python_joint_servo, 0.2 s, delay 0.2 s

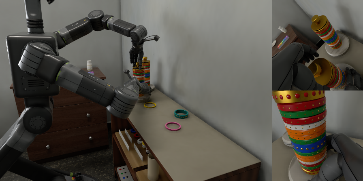R joints 62 22 -82 90 -152 30 -91, 526 105 46, -1 70 -71, 97 17 15, 96, tips 17 -11 122, 21 105 124, 4 105 125, -12 105 121, -28 102 104. L joints 119 10 -117 79 94 -102 136, 533 118 215, 0 0 -100, -23 -97 0, 79, tips 15 0 125, 21 -94 126, 4 -94 125, -12 -94 122, -28 -95 107. Torso joints 270. Base. Camera 119 -982 475, 32 89 -34, 94 -34 -1
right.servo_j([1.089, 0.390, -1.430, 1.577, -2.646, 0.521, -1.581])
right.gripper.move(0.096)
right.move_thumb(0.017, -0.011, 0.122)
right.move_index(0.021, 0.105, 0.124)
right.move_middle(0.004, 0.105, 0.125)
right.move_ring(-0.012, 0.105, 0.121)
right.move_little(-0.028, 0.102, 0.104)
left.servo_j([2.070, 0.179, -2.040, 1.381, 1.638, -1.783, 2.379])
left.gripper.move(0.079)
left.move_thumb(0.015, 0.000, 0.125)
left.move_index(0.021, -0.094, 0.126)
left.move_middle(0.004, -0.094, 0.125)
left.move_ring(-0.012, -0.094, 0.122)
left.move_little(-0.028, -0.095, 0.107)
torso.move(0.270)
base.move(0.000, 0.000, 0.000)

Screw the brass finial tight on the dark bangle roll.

right.servo_j([1.087, 0.392, -1.433, 1.580, -2.646, 0.524, -1.582])
right.gripper.move(0.086)
right.move_thumb(0.011, -0.006, 0.123)
right.move_ring(-0.012, 0.094, 0.123)
right.move_little(-0.028, 0.103, 0.103)
left.servo_j([2.007, 0.088, -2.041, 1.117, 1.811, -1.954, 2.648])
left.move_index(0.021, -0.093, 0.126)
left.move_middle(0.004, -0.093, 0.125)
torso.move(0.269)
